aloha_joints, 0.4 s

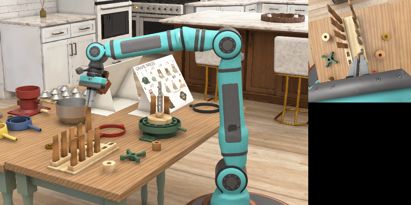R joints -15 -1 101 19 73 107, 641 222 207, 4 33 -94, 99 -13 0, 6. Camera -358 1987 798, 35 -89 -28, -93 -37 0
[-0.256, -0.010, 1.763, 0.325, 1.272, 1.874, 0.05]

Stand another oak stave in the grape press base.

[-0.089, -0.117, 1.789, 0.332, 1.399, 1.749, 0.00]
